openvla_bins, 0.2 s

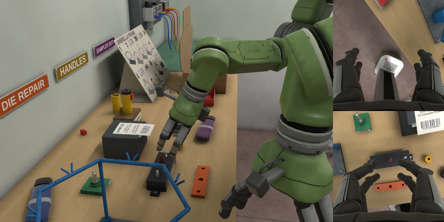R 11 85 840, -34 80 49, 33 -38 86, 43, tips 19 -30 147, 18 30 147, -18 30 147, -18 -30 146. L 150 174 451, -7 91 41, -63 -36 69, 126, tips 18 74 147, 18 -74 147, -18 -74 147, -18 74 147. Base. Camera 522, -3 -92 -40

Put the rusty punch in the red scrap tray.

116 127 131 130 69 120 88 128 128 128 128 128 128 128 128 128 128 128 128 128 128 128 128 128 128 255 128 128 128 128 128 128 128 128 128 128 128 128 128 128 128
